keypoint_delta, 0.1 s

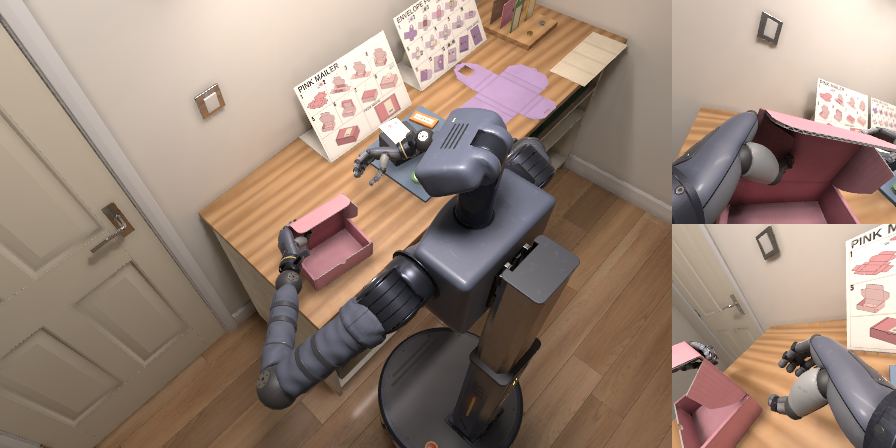R -38 1230 1035, -56 47 -68, -81 -12 58, 42, tips 15 18 125, 21 74 125, 4 75 125, -13 76 122, -27 78 109. L -217 1224 848, 51 46 72, 69 28 -67, 0, tips 17 -42 122, 21 -56 123, 4 -55 123, -12 -57 122, -27 -59 110. Base. Camera 2184, -9 82 57, 99 11 0

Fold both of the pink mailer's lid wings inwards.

R508499503496502506503503501t500500500i500500500m500500500r500500500l500500500 L521501521498503501498502501t499479490i499510496m500508496r500501500l500499500 B500500500
